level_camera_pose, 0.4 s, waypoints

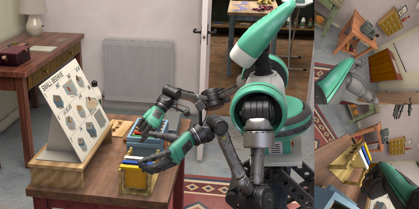R -57 805 1718, -56 82 11, -19 0 -98, 13, tips 15 27 125, 15 66 126, 7 44 71, -10 41 63, -22 40 58. L -30 618 1247, -94 17 31, 22 -39 89, 96, tips 15 12 123, 21 -106 124, 4 -106 125, -13 -107 122, -28 -104 102. Base. Camera 952, 0 36 93, 100 0 0
R486701680444582511481500402013t500500500i500500500m500500500r500500500l500500500 L493654562406517531522461589096t500500500i500500500m500500500r500500500l500500500 B500500500

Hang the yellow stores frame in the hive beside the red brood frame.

R481702641441580510482499402013m500500503r500500502l501499502 L493654562406517531523461589096
